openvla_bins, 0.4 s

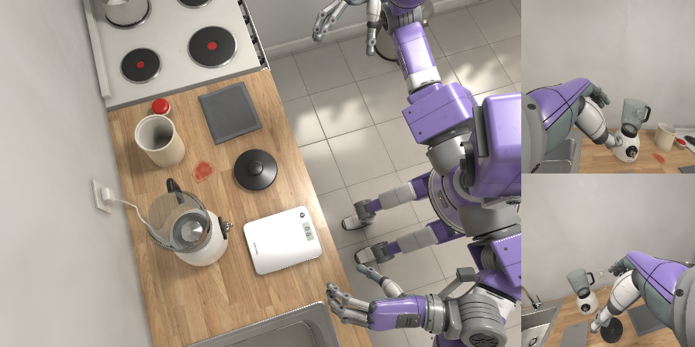R 179 -278 738, -26 88 39, -96 -21 -16, 96, tips 15 -12 123, 21 106 124, 4 106 125, -13 107 122. L 168 205 668, -60 -33 73, 80 -31 51, 69, tips 15 -5 124, 21 -88 126, 4 -89 125, -12 -89 122. Camera 2043, 0 -30 -95

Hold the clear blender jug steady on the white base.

65 160 152 116 136 124 255 128 128 128 128 128 128 128 128 128 128 128 128 106 90 186 143 131 125 136 128 127 128 128 132 128 128 131 128 128 131 128
